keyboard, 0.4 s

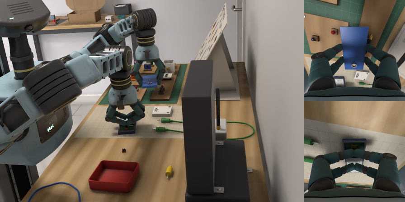R -120 502 1029, 0 99 10, -100 0 -1, 0, tips 19 -6 109, 19 6 108, -19 6 109, -19 -6 109. L -47 454 1278, 0 100 0, 100 0 1, 45, tips 19 30 130, 19 -31 131, -19 -31 131, -19 30 131. Base. Camera 517, -3 39 92, 100 9 0

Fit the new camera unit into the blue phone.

R> f12 thumb 0 9 -8 index 0 -13 -12 middle 0 -12 -13 ring 0 13 -13 L> x15
